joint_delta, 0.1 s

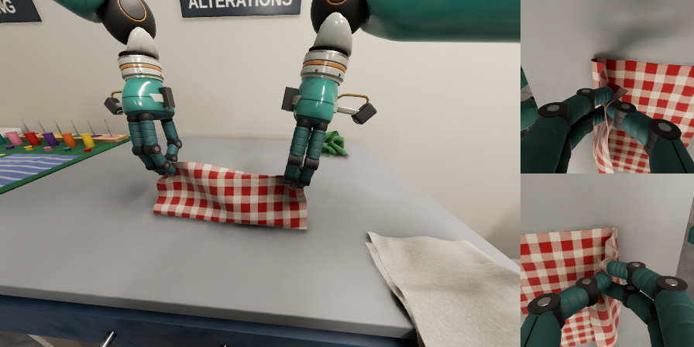R joints 88 40 -62 94 90 -89 -106, 451 -24 848, -18 17 -97, -98 4 19, 0, tips 0 -5 142, 12 8 145, -12 3 144. L joints 119 65 -117 97 -58 62 35, 470 215 847, -21 -12 -97, 98 -9 -20, 0, tips 0 4 145, 12 -2 146, -12 -4 148. Torso joints 431. Base. Head 6 28. Camera 193 9 993, 87 9 -48, 10 -100 0

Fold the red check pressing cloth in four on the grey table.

R509479500423509493458500t500519488i500484493m500488493 L477453516400531544438500t500473482i500521487m500524486 B500500500 E500499
